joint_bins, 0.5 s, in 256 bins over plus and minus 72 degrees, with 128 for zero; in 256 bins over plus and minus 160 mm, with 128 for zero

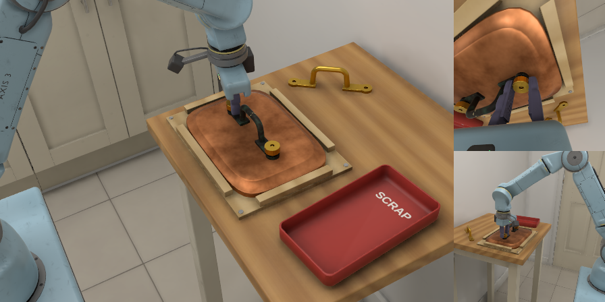R joints 1 28 10 101 -23 61 10, 557 58 48, 0 0 -100, 25 97 0, 24. Torso joints 374. Camera 198 -744 709, 29 69 -67, 89 -45 -8

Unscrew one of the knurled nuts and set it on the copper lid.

146 128 152 133 115 127 35 53 128
